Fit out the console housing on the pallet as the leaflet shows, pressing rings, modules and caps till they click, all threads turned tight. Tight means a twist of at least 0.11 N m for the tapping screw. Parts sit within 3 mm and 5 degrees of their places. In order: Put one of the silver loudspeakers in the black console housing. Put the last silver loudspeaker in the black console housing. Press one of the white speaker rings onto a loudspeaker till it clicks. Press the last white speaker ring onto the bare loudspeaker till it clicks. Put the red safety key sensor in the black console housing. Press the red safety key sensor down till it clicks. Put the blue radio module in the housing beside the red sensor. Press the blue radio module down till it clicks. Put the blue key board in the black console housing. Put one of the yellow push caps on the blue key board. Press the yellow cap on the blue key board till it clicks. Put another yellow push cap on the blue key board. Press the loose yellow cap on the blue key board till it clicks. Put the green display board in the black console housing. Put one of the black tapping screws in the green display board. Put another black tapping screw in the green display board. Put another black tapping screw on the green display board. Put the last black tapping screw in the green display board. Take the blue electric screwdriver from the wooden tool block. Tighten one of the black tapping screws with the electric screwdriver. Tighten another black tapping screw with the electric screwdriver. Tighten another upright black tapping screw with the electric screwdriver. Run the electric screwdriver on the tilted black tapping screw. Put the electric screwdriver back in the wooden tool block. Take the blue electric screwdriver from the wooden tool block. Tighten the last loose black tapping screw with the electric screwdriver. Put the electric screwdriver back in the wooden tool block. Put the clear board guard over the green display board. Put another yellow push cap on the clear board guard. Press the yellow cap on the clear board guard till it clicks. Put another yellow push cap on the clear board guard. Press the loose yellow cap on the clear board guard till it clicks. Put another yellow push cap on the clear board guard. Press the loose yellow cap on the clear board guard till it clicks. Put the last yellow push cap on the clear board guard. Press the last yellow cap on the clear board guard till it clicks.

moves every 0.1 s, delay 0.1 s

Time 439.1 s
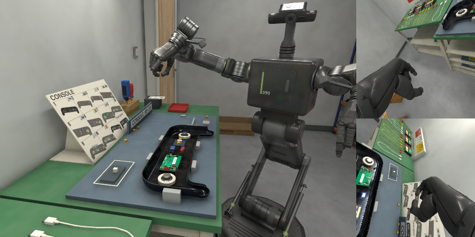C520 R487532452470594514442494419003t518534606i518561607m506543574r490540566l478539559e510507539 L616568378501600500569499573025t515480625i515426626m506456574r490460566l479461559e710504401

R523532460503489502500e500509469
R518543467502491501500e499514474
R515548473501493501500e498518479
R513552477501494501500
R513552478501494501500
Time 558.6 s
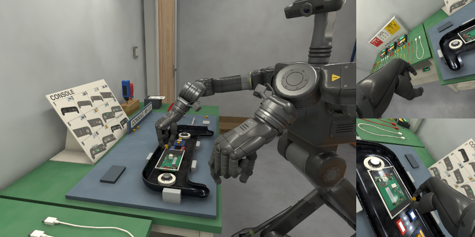C520 R492594434500600500406500466001t515536624i516558625m507545563r489543556l478542551e538551519 L532568343500600500599500512025t515481624i515426625m506457574r490460566l479461559e620507301

R500499500
R502499500
hold
R502499501
R502499502
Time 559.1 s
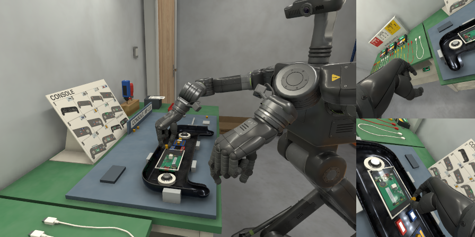C520 R492593434500600500406500466001t516536624i516558625m507545563r489543556l478542551e538551519 L532568343500600500599500512025t515481624i515426625m506457574r490460566l479461559e620507301

R501499503
hold
R499499502
hold
R499499500
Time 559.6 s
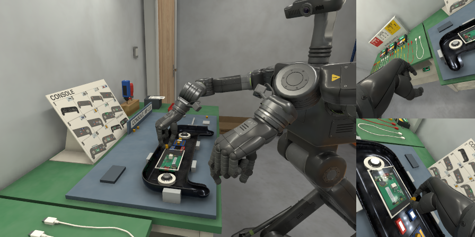C520 R492594435500600500406500466001t516536624i516558625m507545563r489543556l478542551e538551520 L532568343500600500599500512025t515481624i515426625m506457574r490460566l479461559e620507301

hold
hold
R502499501
hold
hold
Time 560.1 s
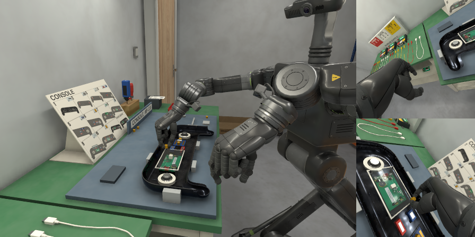C520 R492593435500600500406500466001t516536624i516558625m507545563r489543556l478542551e538551519 L532568343500600500599500512025t515481624i515426625m506457574r490460566l479461559e620507301

hold
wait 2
R500502501t501516494i503485494r500501500
R500504501t501514495i502487495
Rt500505499i500496499r500499500
Rt501499500i500501500r500499500
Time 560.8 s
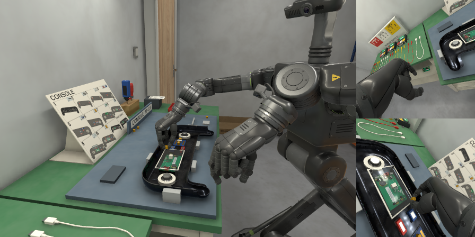C520 R492595435501600500406500466000t515536624i516558625m507545563r490543556l478542551e538552519 L532568343500600500599500512025t515481624i515426625m506457574r490460566l479461559e620507301

Rt501499500i500502500
Rt501498500i500502500
R501499501t500498500i499502500
Rt500497500i499503500
Rt500497500m500500501
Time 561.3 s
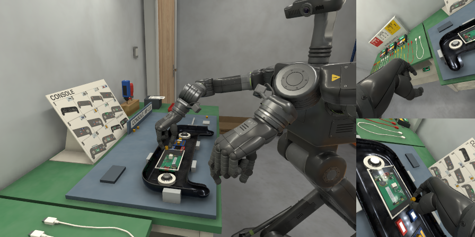C520 R492595435500600500406500466005t516533624i515561625m507545563r490542556l478542551e538552519 L532568343500600500599500512025t515481624i515426625m506457574r490460566l479461559e620507301

Ri500502500m500500502r500499502l500499501
Rt500498500i500502500m500499507r500499506l501498505
R501498501t499499500m500499505r500499505l500498504
R501495501t499499500m500499507l501498506
R500491501m500500505r500498503
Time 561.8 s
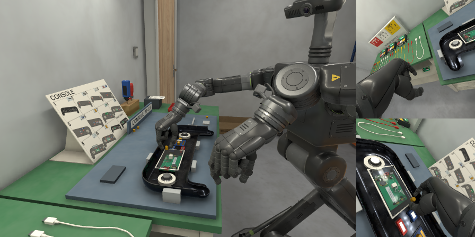C520 R492595435500600500406500466010t515529624i515565625m507544568r490541561l478540555e538552520 L532568343500600500599500512025t515481624i515426625m506457574r490460566l479461559e620507301

R500489501m500500505r500498503l501500504
R501490501t500503500i500499500r500500504
R501493500t500505500i500497500
hold
Rt500504500i500496500
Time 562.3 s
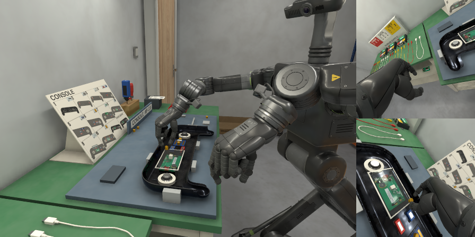C520 R492591434500600500406500466006t515533624i515563625m507543574r490540566l479539560e538550519 L532568343500600500599500512025t515481624i515426625m506457574r490460566l479461559e620507301

Rt500504500i500496500
Rt500504500
Rt500504500i501496500
Rt500504500i501496500
R501500501t500504500i501496500
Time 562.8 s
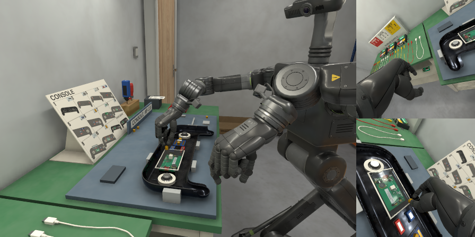C520 R492591434500600500406500466000t515538624i516558625m507543574r490540566l479539560e538550519 L532568343500600500599500512025t515481624i515426625m506457574r490460566l479461559e620507301

R501503501t500504500i500496500
R501507501i500496500
R501510501i500496500
R501510501t500506498i501495498
R501512502t500509497i501493497m500500498r500500498l500500498
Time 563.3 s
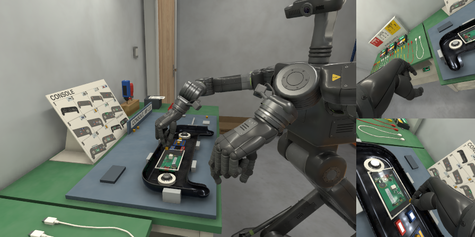C520 R492592434500600499406499466000t515541625i516554626m507543574r490540566l479539560e538551519 L532568343500600500599500512025t515481624i515426625m506457574r490460566l479461559e620507301

R500514502t501510497i501491497m500500497r500500497
Rt502510497i502490497m500500497r500500497l500500497
Rt502511496i502489496m500500497r500500497
Rt502513495i502488495m500500497l501500498
Rt502514495i502487495m500500497r500501498l501501498
Rt502515495i502486495m500500497r500501498l500501498
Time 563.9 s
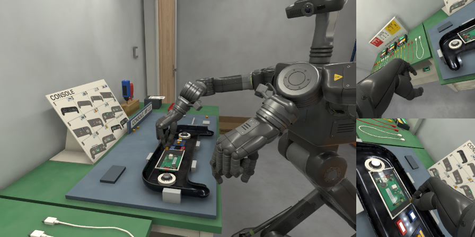C520 R492593434499600499406499466000t514543624i516553626m507544569r490540562l479539556e538551519 L532568343500600500599500512025t515481624i515426625m506457574r490460566l479461559e620507301

Rt503516494i503485494r500501498l500501498
Rt503517493i503484493m500501498r500501498l500501498
Rt503518493i503483493m500501498r500501498
Rt503519492i503483492m500501498l500500498
R499514502t503520492i503482492m500500498r500501498
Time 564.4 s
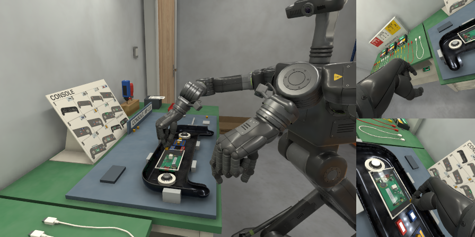C520 R492592434499600499406499466000t514543624i517552625m507545565r490542558l478541553e538551519 L532568343500600500599500512025t515481624i515426625m506457574r490460566l479461559e620507301

R499517503t503521491i504481491l500500499
R499518503m500500499l500501499
Rr499501499
Rm500501499
hold
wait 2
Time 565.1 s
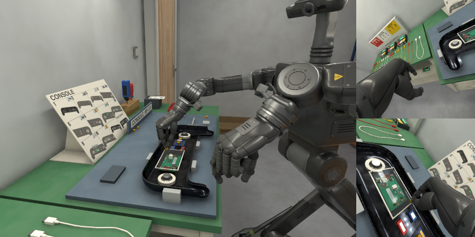C520 R492593434499600499406499466000t514543624i516552625m507546563r489543556l478542551e538551519 L532568343500600500599500512025t515481624i515426625m506457574r490460566l479461559e620507301

R498511503
R499505503
R499500503
R499494502
R499488502t503520492i503482492
R500483501
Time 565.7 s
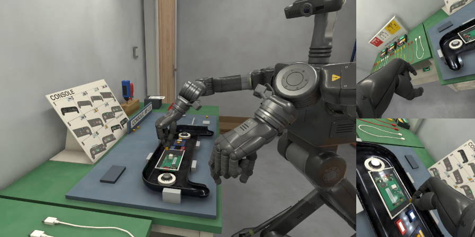C520 R492592434500600500406500466000t513544624i517552625m507546563r489543556l478542551e538550519 L531568343500600500599500513025t515481624i515426625m506457574r490460566l479461559e620507301

R501483501t504520492i503481491
R502486501
R501491501
hold
hold
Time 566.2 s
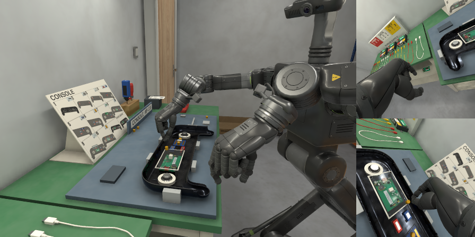C520 R492585434500600499406500466000t514544624i518552625m507546563r489543556l478542551e537547519 L532568343500600500599500512025t515481624i515426625m506457574r490460566l479461559e620507301

R501500501t503516493i502485493m500500499r500501499l500500499
Rt502506497i500494497m500501497r500501498l500501498
Rt501502498i499498499m500500499r500500499l501500500
Rm500499503r500499502l501499502
R501500502t501502499m500498505r500498504l501498503
Ri501497499m500499505l501498503
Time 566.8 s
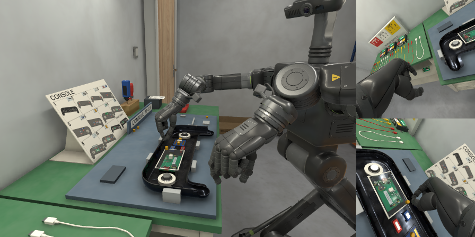C520 R492585434500600500406500466000t514543623i517554625m507545562r490543556l478542551e537547519 L532568343500600500599500512025t515481624i515426625m506457574r490460566l479461559e620507301

Rr500499503l501499502
Rl500500502
Rm500500501l500500501
hold
B500498496
B499494483
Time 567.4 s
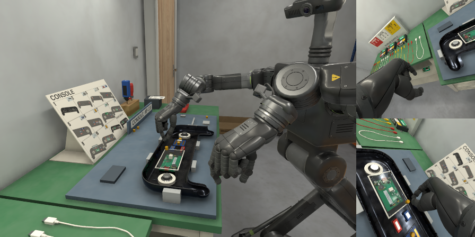C520 R492586434500600500406500466000t514542623i518554625m507544567r490541560l478540554e537547519 L532568343500600500599500512025t515481624i515426625m506457574r490460566l479461559e620507301

B497489465
B495484449
B495480440
B495478438
B495479440
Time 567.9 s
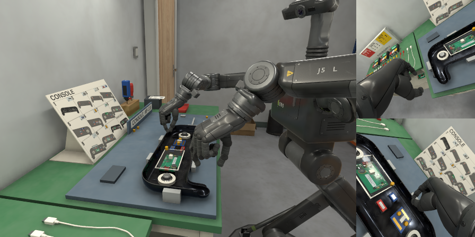C520 R495586465500600499402500482000t514542623i518554625m507544568r490541560l478540554e556547544 L519568368500600500600500496025t515481624i515426625m506457574r490460566l479461559e596506313

B495483449
B496489463
B498495482
hold
hold
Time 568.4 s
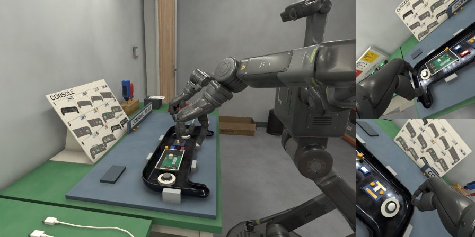C520 R502585489500600499400500495000t514542623i518554625m507544568r490541560l478540554e570547556 L513568390500600499598500482025t515481624i515426625m506457574r490460566l479461559e584507323

hold
hold
hold
hold
hold
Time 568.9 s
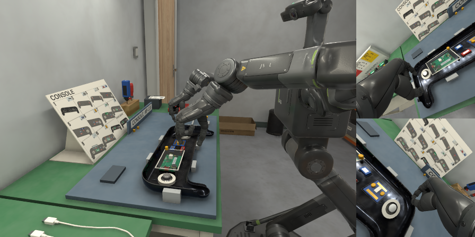C520 R501586488500600499400500495000t514542623i518554625m507544568r490541560l478540554e570547556 L512568389500600500598500483025t515481624i515426625m506457574r490460566l479461559e584507323

hold
R508500510i500498499m500499501
R517500522t501497500i500503500m500499503r500500502l501500502
R526501537t501488501i499511501m499499505r500500503l501499504
R532502546500499500500t500483501i498514501m499500505r500501503
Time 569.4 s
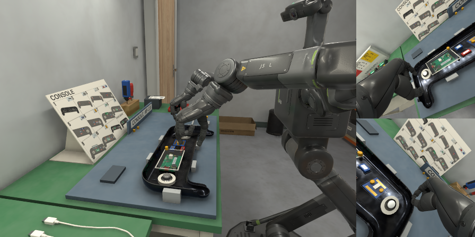C520 R504586492500600500400500495000t514542623i518554625m507543569r490541561l478540555e573547559 L512568389500600500598500483025t515481624i515426625m506457574r490460566l479461559e584507323

R536503551t500487500i498511500r500500502l500499503
R536503551r500500502l500500502
R536502551500499500500m500500501
R535503550i499501500r500499501
R535503551i499500500r500499501
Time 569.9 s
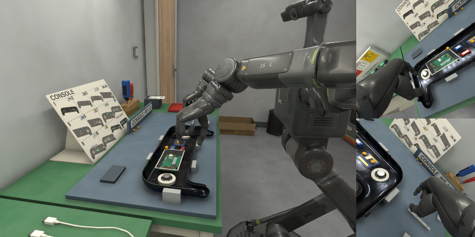C520 R521587516500600500400500494015t515526624i516568626m506543574r490542565l478539559e598546578 L512568389500600500598500482025t515481624i515426625m506457574r490460566l479461559e584507323

R535503550500499500500
R535503550
R535503550500499499500t500501500
R534503549500499499500t500501501
R532505546
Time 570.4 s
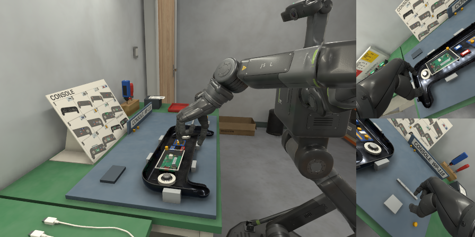C520 R540589544500600500400500492015t515526624i515568626m506543574r490541566l478539560e635537586 L513568389500600500598500483025t515481624i515426625m506457574r490460566l479461559e584507323

R523511533
R512516519
R504513507
R500505502
R499500500501500500500
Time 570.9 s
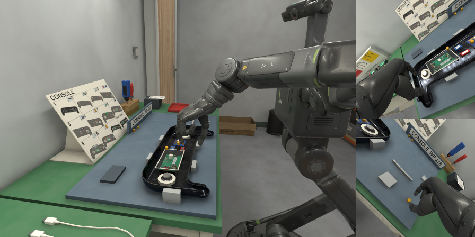C520 R549594556500600499400500492014t515527625i515568626m506543574r490541566l478539560e645534585 L513568389500600500598500483025t515481624i515426625m506457574r490460566l479461559e584507323

hold
hold
hold
hold
R499500499
R498499498
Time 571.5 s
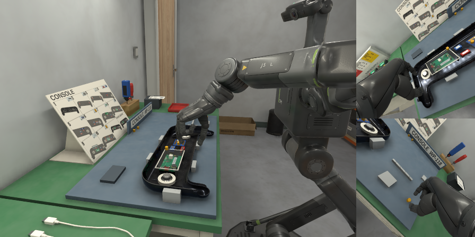C520 R548595556500600500400500492014t515527625i515568626m506543574r490541566l478539560e645534585 L513568389500600500598500483025t515481624i515426625m506457574r490460566l479461559e584507323

hold
hold
hold
R499506500
R498512500
R498516499499499500500
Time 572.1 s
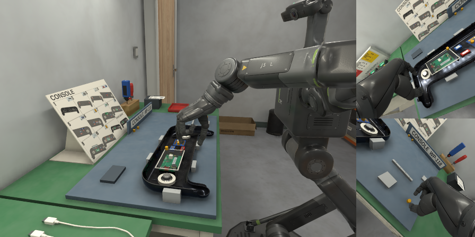C520 R548595555500600500400500492014t515527625i515568626m506543574r490541566l478539560e644534585 L513568389500600500598500483025t515481624i515426625m506457574r490460566l479461559e584507323

R497515499
R498512500
R499508500
R499504500
hold
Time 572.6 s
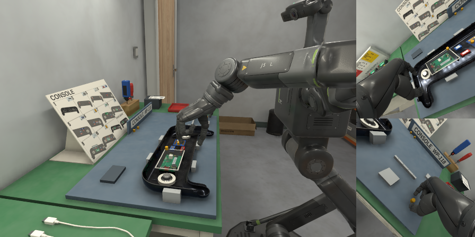C520 R547602555500600499400500491014t515527625i515568626m506543574r490541566l478539560e643535585 L513568389500600500598500483025t515481624i515426625m506457574r490460566l479461559e584507323

hold
Rt501504500i500498500
Rt500506500i500495500
hold
Rt500506500i500494500
Rt500506500i500494500
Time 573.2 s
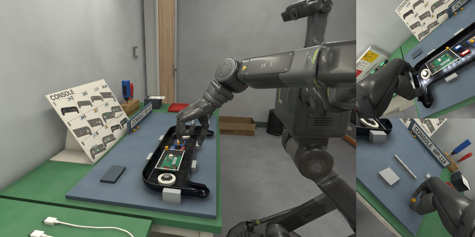C520 R547602555500600500400500491009t515530625i515564626m506543574r490541566l478539560e642536585 L513568389500600500598500483025t515481624i515426625m506457574r490460566l479461559e584507323

Rt501507500i501494500
Rt500507499i501493500
Rt500505499i500498500
Rt501507498i501494498m500500499l500500499
Rt501511496i501490496m500500497r500500497l501500497
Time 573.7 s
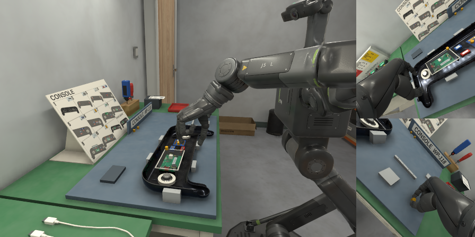C520 R547602555500600500400500491001t515535625i516558627m506543574r490541566l478539560e642536585 L513568389500600500598500483025t515481624i515426625m506457574r490460566l479461559e584507323

Rt501514495i502487495
Rt501510497i501491497m500500497r500500497l501501497
Rt501506498i501494498m500500497r500500497l501500498
Rm500500497l500500498
Rm500500497r500501498l500501498
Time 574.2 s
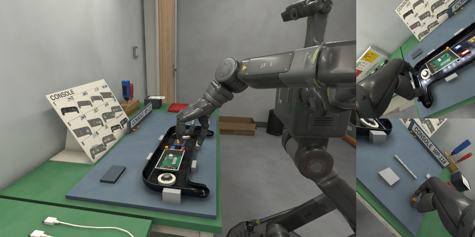C520 R547602555500600500400500491000t514536625i516558626m506544570r490541562l479540556e642536585 L513568389500600500598500483025t515481624i515426625m506457574r490460566l479461559e584507323

Rm500500497r500501498
R500493499
R499482497
R495472488
R491469474
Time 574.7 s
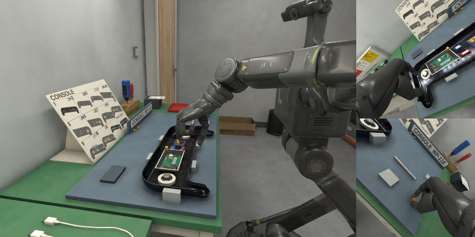C520 R547599555500600499400500491001t515535625i516558626m506544567r490541559l479541554e643535585 L513568389500600500598500483025t515481624i515426625m506457574r490460566l479461559e584507323

R487475459
R484486449
R482495445e449515498
R481498443e444514495
R481497443t502507498e440513490
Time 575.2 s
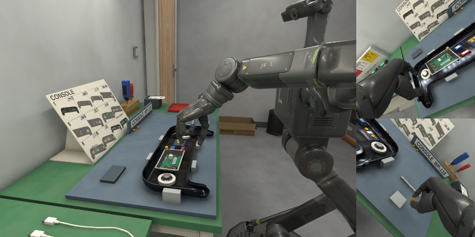C520 R541590535500600499400500491001t515535625i516558626m506544567r490541559l479541554e628540586 L513568389500600500598500483025t515481624i515426625m506457574r490460566l479461559e584507323

R482498443
R483498444
R483498443
R483497444
R483497443
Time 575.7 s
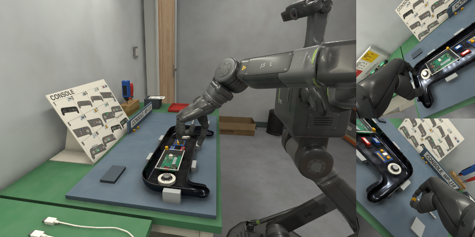C520 R531589507500600500400500491001t516535625i516558626m506544567r490541559l479541554e597547577 L512568389500600500598500483025t515481624i515426625m506457574r490460566l479461559e584507323

R483497444
R483497443
R483497444
R484498444
R484498445
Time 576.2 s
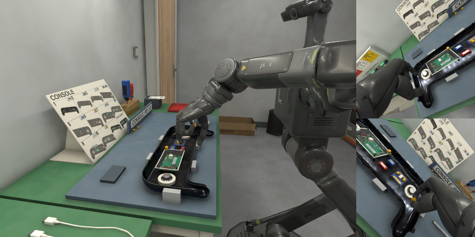C520 R522588478500600500400500491001t516535625i516558626m506544567r490541559l479541554e571551556 L512568389500600500598500483025t515481624i515426625m506457574r490460566l479461559e584507323

R484497445t500506499
R484497445
R484497445t500508498i501493498
R484497446t501509497i502492497m500500499r500501499l500500499
R484497447t501510497i501490497m500501498r500501498
